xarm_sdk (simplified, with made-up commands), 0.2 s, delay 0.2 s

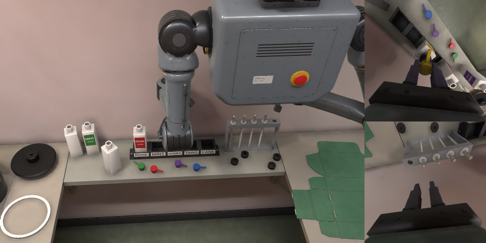R 346 -165 304, 45 1 -89, 0 100 1, 24. L 341 245 234, 0 1 -100, -59 81 0, 31. Base. Camera -810 295 1336, 71 -5 -70, -7 -100 1
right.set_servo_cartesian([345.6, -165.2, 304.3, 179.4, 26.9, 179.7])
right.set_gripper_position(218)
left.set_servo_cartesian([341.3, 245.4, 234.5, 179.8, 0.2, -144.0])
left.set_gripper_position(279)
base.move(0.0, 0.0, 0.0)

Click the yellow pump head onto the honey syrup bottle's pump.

right.set_servo_cartesian([345.7, -165.1, 304.4, 179.4, 26.9, 179.7])
left.set_servo_cartesian([341.7, 246.1, 234.5, 180.0, -0.3, -181.9])
left.set_gripper_position(7)
base.move(0.0, 0.1, 0.0)
